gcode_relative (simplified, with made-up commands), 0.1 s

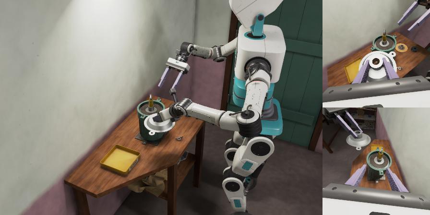R 502 5 275, 34 67 -66, 89 -45 0, 76. L 484 271 270, 54 -52 -66, -69 -72 0, 48. Base. Camera 204 1543 1252, 17 -80 -58, -98 -20 -1

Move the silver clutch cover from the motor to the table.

T1 G91 G1 X13.8 Y17.3 Z-1.4 A0.0 B-0.1 C0.4 S75.7
T2 G91 G1 X-1.3 Y3.0 Z-23.2 A0.0 B0.0 C0.4 S37.5
